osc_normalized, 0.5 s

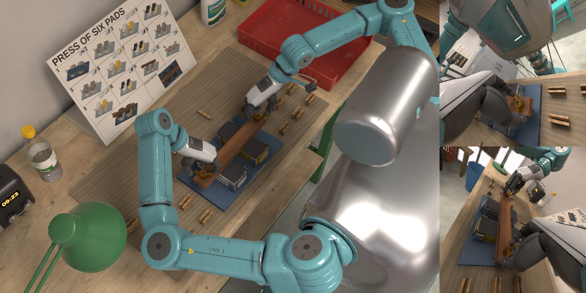R 425 -128 1005, 0 0 -100, 48 88 0, 20, tips 16 22 124, 16 71 125, 6 43 73. L 433 113 1009, 1 0 -100, 74 67 1, 29, tips 15 -16 125, 15 -78 125, 6 -43 74. Base. Camera -11 597 2107, 35 -43 -83, -79 -62 0

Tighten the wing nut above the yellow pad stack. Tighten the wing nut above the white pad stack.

[-0.132, -0.216, 0.399, 0.000, 0.000, 0.000, 0.32, -0.005, -0.083, 0.006, -0.004, 0.060, 0.008, 0.000, 0.000, 0.000, -0.325, -0.140, 0.252, 0.000, 0.000, 0.000, 0.33, 0.000, 0.000, 0.000, 0.000, 0.000, 0.000, 0.000, 0.000, 0.000, 0.000, 0.000, 0.000]
